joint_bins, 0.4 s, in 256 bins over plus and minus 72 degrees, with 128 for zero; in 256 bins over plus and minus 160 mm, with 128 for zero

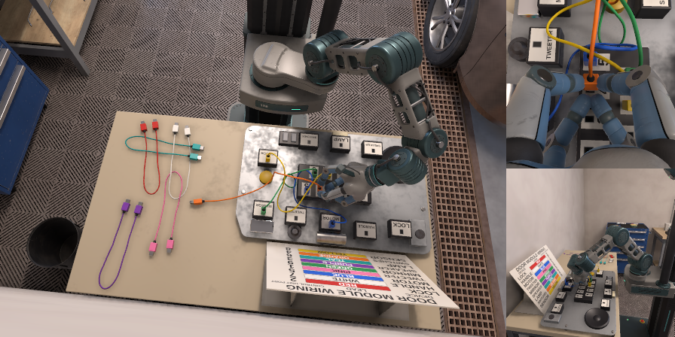R joints -74 37 39 92 61 56 -149, 471 199 79, 2 -59 -81, -72 55 -42, 14, tips 0 -22 156, 23 0 156, 0 10 151, -11 0 151. Torso joints 593. Base. Camera 830 6 1074, -38 -3 -93, -11 99 1

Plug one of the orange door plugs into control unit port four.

127 129 129 129 126 127 131 0 128 129 128 128 129 129 128 128 128 128 128 128 128 128 128 128
